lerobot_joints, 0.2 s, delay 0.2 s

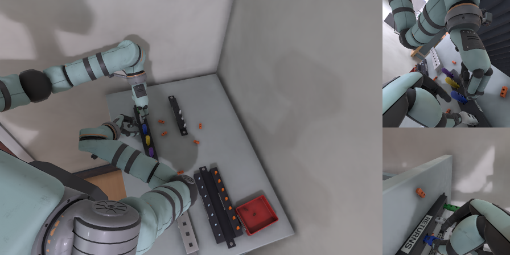R joints 45 21 -72 111 26 -123 68, 435 -45 54, 45 -59 -67, 79 61 0, 10, tips 13 23 104, 13 56 105, 6 36 62. L joints 65 8 -36 57 117 -117 -44, 479 -43 91, -1 -1 -100, 65 76 -2, 13, tips 13 -21 104, 13 -57 105, 5 -36 60. Torso joints 237. Base. Camera 40 -359 865, 51 15 -85, 41 -91 9
{"right_j1.pos": 45.4, "right_j2.pos": 21.4, "right_j3.pos": -71.9, "right_j4.pos": 110.9, "right_j5.pos": 25.8, "right_j6.pos": -122.6, "right_j7.pos": 68.4, "right_grip.pos": 12, "right_thumb_x.pos": 12.5, "right_thumb_y.pos": 23.3, "right_thumb_z.pos": 104.2, "right_index_x.pos": 12.6, "right_index_y.pos": 55.6, "right_index_z.pos": 105.3, "right_middle_x.pos": 5.6, "right_middle_y.pos": 36.4, "right_middle_z.pos": 62.0, "left_j1.pos": 65.2, "left_j2.pos": 7.9, "left_j3.pos": -35.7, "left_j4.pos": 57.4, "left_j5.pos": 117.2, "left_j6.pos": -117.0, "left_j7.pos": -43.7, "left_grip.pos": 16, "left_thumb_x.pos": 12.7, "left_thumb_y.pos": -20.9, "left_thumb_z.pos": 104.5, "left_index_x.pos": 13.3, "left_index_y.pos": -56.9, "left_index_z.pos": 105.1, "left_middle_x.pos": 5.1, "left_middle_y.pos": -35.7, "left_middle_z.pos": 59.6, "t1.pos": 237.3, "forward.pos": 0.0, "left.pos": 0.0, "turn_left.pos": 0.0}

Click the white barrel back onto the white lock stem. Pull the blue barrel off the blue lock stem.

{"right_j1.pos": 47.2, "right_j2.pos": 24.7, "right_j3.pos": -74.6, "right_j4.pos": 108.8, "right_j5.pos": 24.9, "right_j6.pos": -117.1, "right_j7.pos": 69.7, "right_grip.pos": 13, "right_thumb_x.pos": 12.6, "right_thumb_y.pos": 23.1, "right_thumb_z.pos": 104.2, "right_index_x.pos": 12.5, "right_index_y.pos": 55.8, "right_index_z.pos": 105.4, "right_middle_x.pos": 5.5, "right_middle_y.pos": 36.2, "right_middle_z.pos": 61.5, "left_j1.pos": 64.1, "left_j2.pos": 5.1, "left_j3.pos": -38.2, "left_j4.pos": 59.7, "left_j5.pos": 115.9, "left_j6.pos": -116.8, "left_j7.pos": -43.2, "left_grip.pos": 15, "left_thumb_x.pos": 12.6, "left_thumb_y.pos": -21.2, "left_thumb_z.pos": 104.5, "left_index_x.pos": 12.3, "left_index_y.pos": -57.0, "left_index_z.pos": 105.1, "left_middle_x.pos": 5.2, "left_middle_y.pos": -36.7, "left_middle_z.pos": 62.2, "t1.pos": 236.8, "forward.pos": 0.1, "left.pos": 0.0, "turn_left.pos": 0.0}
